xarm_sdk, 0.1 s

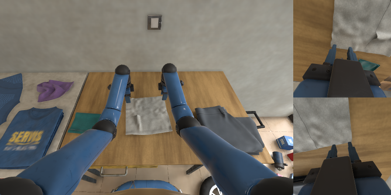R 660 -116 857, 2 2 -100, 100 9 2, 38. L 637 120 858, -3 -3 -100, -99 -10 3, 38. Base. Head 0 52. Camera 106 0 1541, 62 0 -79, 0 -100 0
right.set_servo_cartesian([660.4, -115.5, 857.0, 178.7, -1.3, 95.4])
right.set_gripper_position(339)
left.set_servo_cartesian([636.9, 120.3, 857.5, 178.2, -1.3, -84.2])
left.set_gripper_position(340)
base.move(0.0, 0.0, 0.0)
head.move(-0.1, 51.7)

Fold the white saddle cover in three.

right.set_servo_cartesian([670.8, -112.4, 848.6, 179.2, -0.8, 95.4])
left.set_servo_cartesian([647.9, 124.2, 848.1, 179.2, -0.9, -84.3])
base.move(-0.1, 0.0, 0.0)
head.move(-0.2, 51.7)
